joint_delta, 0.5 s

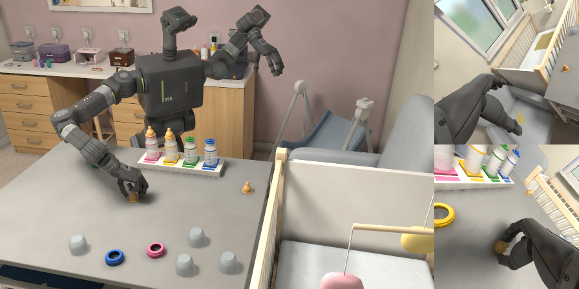R joints 76 61 -65 78 111 -75 -65, 529 -343 29, 0 0 -100, 25 97 0, 35, tips 15 21 124, 24 70 126, 6 71 126, -10 40 66, -22 40 59. L joints 19 129 27 126 102 -67 63, 401 287 346, 17 4 -98, -96 -20 -17, 96, tips 15 12 123, 21 -106 124, 4 -106 125, -13 -107 122, -28 -104 102. Torso joints 185. Base. Camera 1711 -570 848, -79 38 -47, 44 90 -2

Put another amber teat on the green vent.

R489498500497499509493487t500502500i500490500m500489500r500500500l500500500 B500500500
